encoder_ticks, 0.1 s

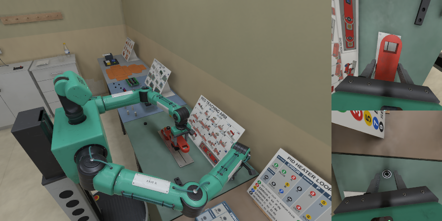R joints 79 40 -83 61 83 -87 -83, 738 -378 822, -1 0 -100, -97 -25 1, 41. L joints 88 4 -84 85 87 -96 -10, 556 -102 931, 0 1 -100, -100 1 0, 63. Torso joints 559. Base. Camera 183 -775 1713, 32 75 -58, 91 -42 -4
2949,2502,1106,2747,2988,1063,1102,41,3046,2092,1096,3010,3038,951,1933,63,559,0,0,2048

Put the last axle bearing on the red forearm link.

2942,2501,1106,2745,2985,1071,1100,41,3047,2092,1096,3010,3038,951,1933,63,559,0,0,2048
